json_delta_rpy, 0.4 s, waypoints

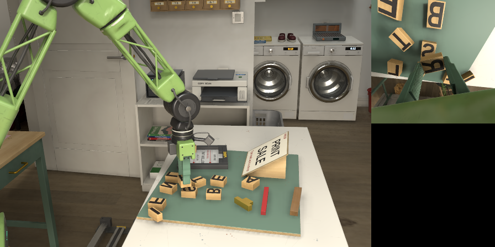R 716 -29 72, 0 -1 -100, -17 -99 1, 45. Base. Camera 284 -1084 651, 37 87 -33, 92 -40 -3

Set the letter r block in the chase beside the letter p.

{"arm": {"position": {"x": 41.0, "y": 80.2, "z": 0.5}, "rotation": {"roll": 0.6, "pitch": -0.4, "yaw": -30.6}, "grip": 0.38}}
